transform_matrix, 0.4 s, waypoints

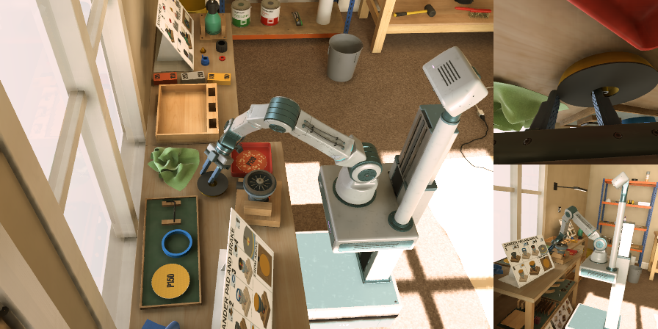R 615 -129 25, 51 37 -78, -59 81 0, 43. Base. Camera 578 1077 1530, -6 -64 -77, -100 7 2
matrix: -0.630 -0.588 0.507 0.615 -0.458 0.809 0.369 -0.129 -0.627 0.000 -0.779 0.025; gripper: 0.043
base: 0.000 0.000 0.000

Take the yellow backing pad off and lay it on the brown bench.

matrix: -0.624 -0.588 0.515 0.615 -0.463 0.809 0.362 -0.130 -0.629 -0.012 -0.777 0.024; gripper: 0.058
